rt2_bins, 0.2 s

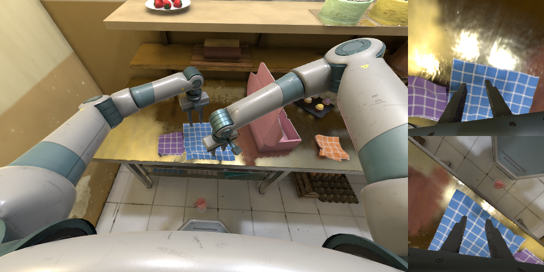R 482 -44 60, 18 -2 -98, -48 87 -11, 43. L 646 74 64, 0 0 -100, 45 -89 0, 43. Base. Head 3 54. Camera 129 4 669, 58 3 -82, 5 -100 0

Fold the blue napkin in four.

0 130 137 124 138 125 106 169 134 116 123 128 129 109 169 128 128 128 128 128
